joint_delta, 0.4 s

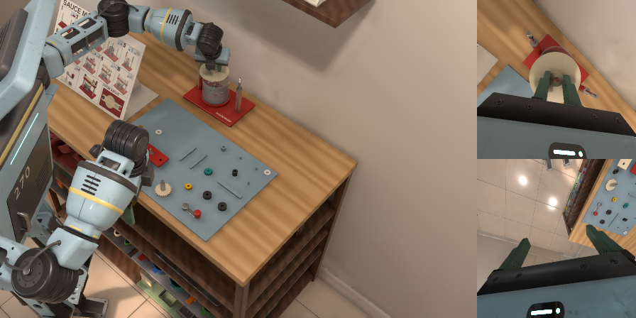R joints 110 25 -69 94 -76 115 -106, 418 -112 398, 0 1 -100, 0 100 1, 110. L joints 101 67 -95 76 68 -91 -81, 476 611 192, 1 41 -91, 100 -1 0, 25. Torso joints 513. Base. Camera 710 -813 1450, -6 63 -77, 99 15 5

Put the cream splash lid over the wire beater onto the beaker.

L485500503442493533452490 B500500500
